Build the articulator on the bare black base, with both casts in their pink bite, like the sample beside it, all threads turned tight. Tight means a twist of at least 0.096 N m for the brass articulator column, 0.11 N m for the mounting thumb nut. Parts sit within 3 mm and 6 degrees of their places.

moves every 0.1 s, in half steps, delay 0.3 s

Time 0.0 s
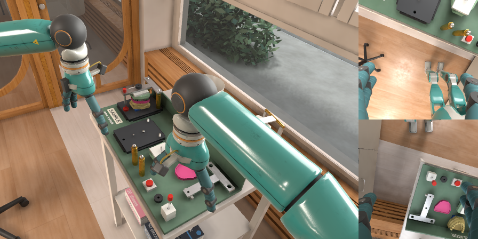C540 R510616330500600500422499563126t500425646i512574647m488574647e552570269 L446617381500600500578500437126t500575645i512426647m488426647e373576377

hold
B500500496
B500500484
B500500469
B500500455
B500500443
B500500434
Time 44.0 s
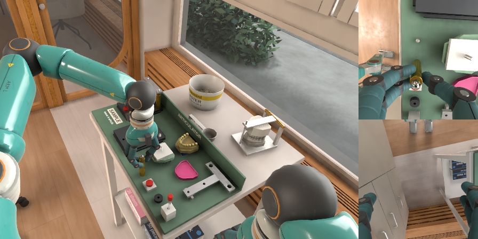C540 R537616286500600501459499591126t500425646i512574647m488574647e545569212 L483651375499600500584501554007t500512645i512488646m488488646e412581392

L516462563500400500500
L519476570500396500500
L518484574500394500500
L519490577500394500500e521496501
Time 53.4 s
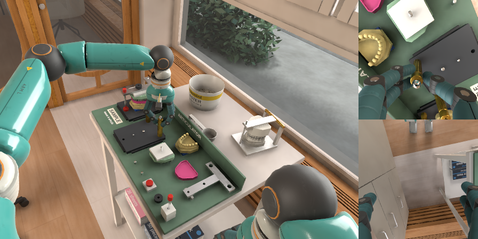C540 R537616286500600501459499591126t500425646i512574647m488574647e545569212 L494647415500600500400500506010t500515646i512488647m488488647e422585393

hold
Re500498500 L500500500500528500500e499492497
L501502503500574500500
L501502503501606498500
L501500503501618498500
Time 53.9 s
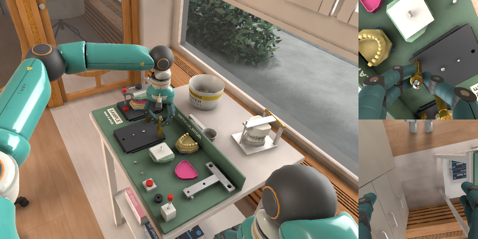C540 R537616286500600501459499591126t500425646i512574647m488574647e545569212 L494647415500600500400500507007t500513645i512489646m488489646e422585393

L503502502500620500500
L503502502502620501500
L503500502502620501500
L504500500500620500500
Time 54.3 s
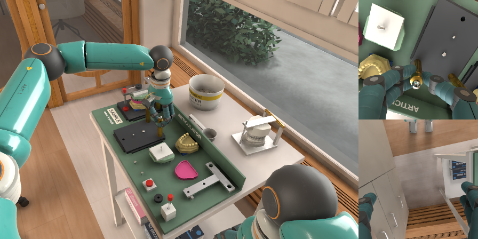C540 R537616286500600501459499591126t500425646i512574647m488574647e545569212 L494647416501600499427501569007t500513645i512489646m488489646e422584393

L504502500500618500500e502500501
Re503510502 L503502499501618498500
L503500499501620498500
L504500498500620500500
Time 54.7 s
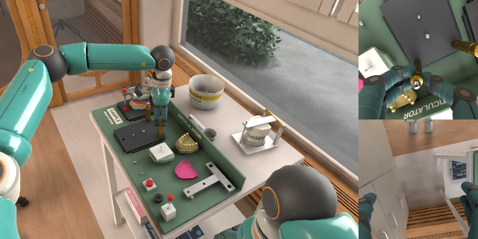C540 R537616286500600501459499591126t500425646i512574647m488574647e545569212 L494647416500600499508501600007t500513645i512489646m488489646e423586393

L502502497502620501500
L502500497501620498500
L501500498501620498500e499496502
L501502498501618498500
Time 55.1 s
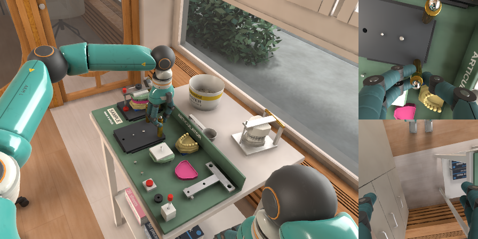C540 R537616286500600501459499591126t500425646i512574647m488574647e546570212 L495647416500600499583501556007t500513645i512489646m488489646e424586393

L499500497500618500500
L499500497500620500500
L499502497501620498500
L498500499501620498500
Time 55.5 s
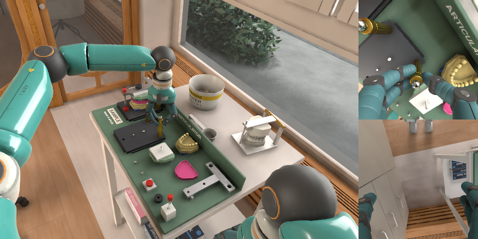C540 R537616286500600501459499591126t500425646i512574647m488574647e546570212 L495647415500600499596500471007t500513645i512489646m488488646e423586393

L498500499502620501500
L498502499502618501500e497496501
L497502501500618500500
L497500501500620500500
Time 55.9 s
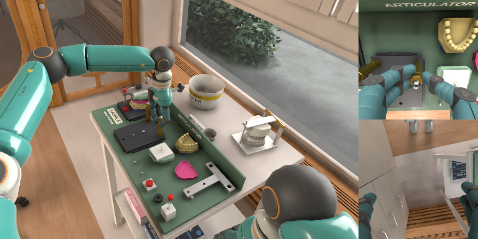C540 R537616286500600501459499591126t500425646i512574647m488574647e546570212 L495647415500600499538499407007t500513645i512489646m488489646e423587394

L499500502500620500500
L499502502500618500500
L499500502500594500500t500494498i500504499m500505499
L499500502500548500500t500499500i500500501m500500501
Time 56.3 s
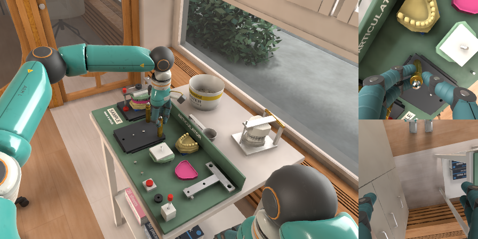C540 R537616286500600501459499591126t500425646i512574647m488574647e546570212 L494648415500600500452500413007t500513645i512489646m488489646e422587394

L500500500500514500500t500501500i500499500m500499500
L500500500500500500500t500503499i500497499m500497499
L500500500500470500500t500504499i500496499m500496499
L501500498500424500500t500505500i500495500m500494500e500492500
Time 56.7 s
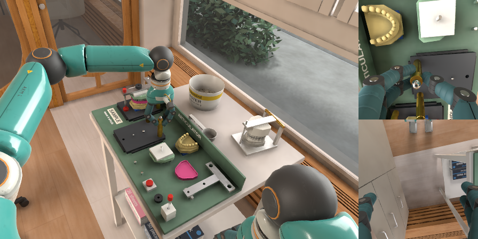C540 R537616286500600501459499591126t500425646i512574647m488574647e546570212 L494647415500600500408500460009t500514645i512488647m488488647e422588394

L501500498500394500500
L504498498498382499500i500497500
L503502499497380501500i500498500
L503500499499382502500
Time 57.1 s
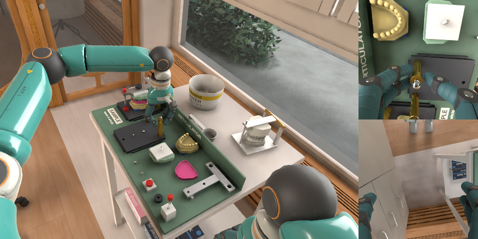C540 R537616286500600501459499591126t500425646i512574647m488574647e546570212 L494648415500600500422500438017t500518645i512484646m488484646e422587394

L503500499500382500500
L503500499500382500500e500492500
L502500501500382500500
L502498504500380500500
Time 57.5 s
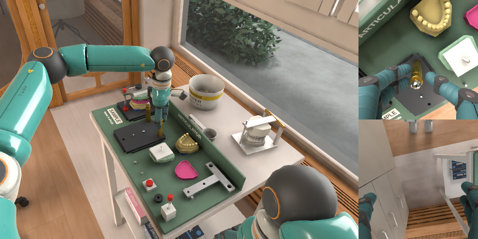C540 R537616286500600501459499591126t500425646i512574647m488574647e546570212 L494648415500600499498499400022t500520645i512481646m488481647e423587394

L502500504500380500500
L501502503500382500500
L501500503498382499500
L501500503498382499500
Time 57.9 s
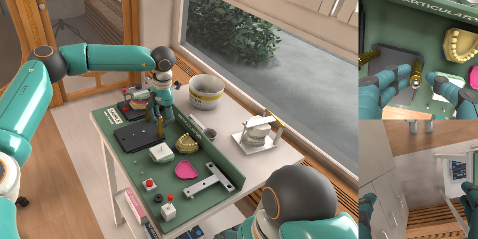C540 R537616286500600501459499591126t500425646i512574647m488574647e546570212 L495647415500600500577500436022t500520645i512481646m488481647e423586393

L499500502499380502500e502492501
L498500503499380502500
L498498503500382500500
L497500501500382500500
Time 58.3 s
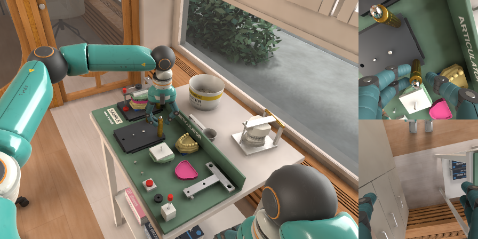C540 R537616286500600501459499591126t500425646i512574647m488574647e546570212 L495647416501600499598500518022t500520645i512481646m488481647e423586393

L497500501500382500500
L497500501498380499500
L497500501498380499500
L498500499499382502500e500494500
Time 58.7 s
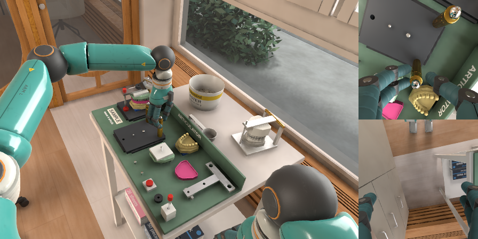C540 R537616286500600501459499591126t500425646i512574647m488574647e546570212 L495647416500600500548500588022t500520645i512481646m488481647e423585393

L498500499499382502500
L499500497500382500500
L497504498498380499500t500496500i500504500m500505500
L498500499498380499500
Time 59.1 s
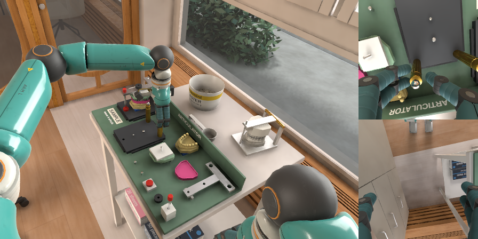C540 R537616286500600501459500591126t500425646i512574647m488574647e546570212 L494647416500600500462500592022t500520645i512481646m488481647e423585393

L499500497500408500500t500496500i500504500m500505500
L501500498500452500500t500496500i500504500m500505500
Lt500496500i500504500m500505500
Lt500501500i500504500m500506500
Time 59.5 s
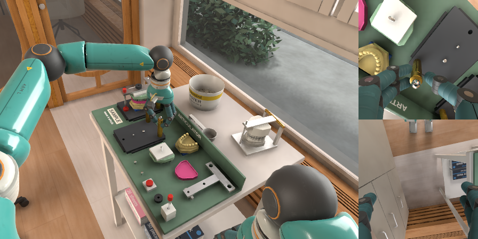C540 R537616286500600501459499591126t500425646i512574647m488574647e546570212 L494647416500600499404501528016t500517645i512483646m488484647e422585393

L500500500500500500500t500499500i500499500m500501500
Lt500494498i500503499m500504498
Lt500489496i500506498m500507497
Lt500487494i500510496m500510495
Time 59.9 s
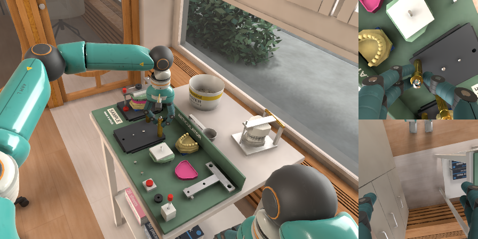C540 R537616286500600501459499591126t500425646i512574647m488574647e546570212 L494647416501600500400501507011t500516646i512487647m488488648e422585393

L500500500500508500500
Re500498500 L500500500500550500500t500488495m500510496e503494499
L502500501500594500500
L502500501500614500500
L502500501502618501500
L502500501502620501500
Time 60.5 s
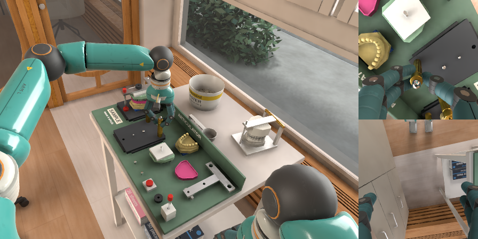C540 R537616286500600501459499591126t500425646i512574647m488574647e546569212 L494648416500600500403500523007t500513645i512488646m488489646e422584393

L502500501500620500500
L502500501500620500500
L503500499501618498500e502500501
L503500499501618498500
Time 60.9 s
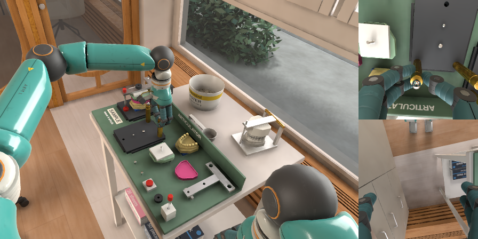C540 R537616286500600501459499591126t500425646i512574647m488574647e546569212 L494648416500600500454500589007t500513645i512488646m488489646e423585393

L503500499500620500500
L503500499502620501500
L503500499503620499500
L501500498501620498500e499496502
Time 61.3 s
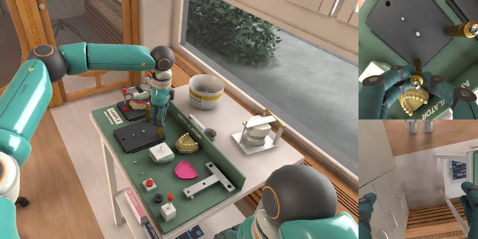C540 R537616286500600501459499591126t500425646i512574647m488574647e545569212 L495648416500600499540501592007t500513645i512488646m488489646e423586393

L501500498501620498500
L501500498500618500500
L499500497500618500500
L499502497501620498500
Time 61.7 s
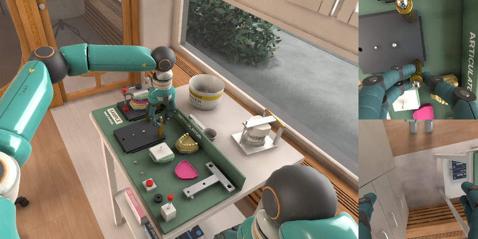C540 R537616286500600501459499591126t500425646i512574647m488574647e546569212 L495648416500600499597500526007t500513645i512488646m488489646e424586393

L498500499501620498500
L498500499500620500500e497494501
L498502499502620501500
L498500499501618498500
